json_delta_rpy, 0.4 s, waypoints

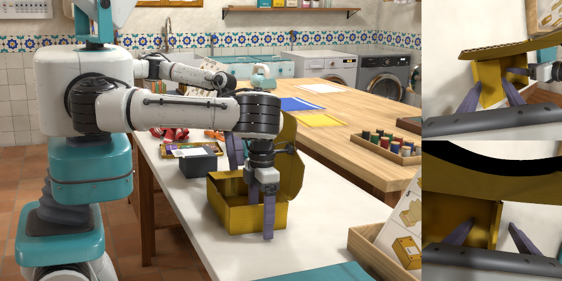R 449 -139 17, 1 -3 -100, -5 -100 3, 99. L 458 73 111, -1 -52 -85, -4 -85 52, 59. Base. Camera 0 -1149 578, 28 91 -29, 96 -29 1

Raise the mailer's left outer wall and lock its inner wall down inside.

{"right": {"position": {"x": -0.6, "y": -0.5, "z": -6.9}, "rotation": {"roll": -1.0, "pitch": 0.6, "yaw": 0.0}, "grip": 0.78}, "left": {"position": {"x": -0.2, "y": -0.7, "z": -33.0}, "rotation": {"roll": 17.9, "pitch": -0.2, "yaw": -0.4}, "grip": 0.29}, "base": {"forward": -0.1, "left": 0.0, "turn_left": 0.0}}
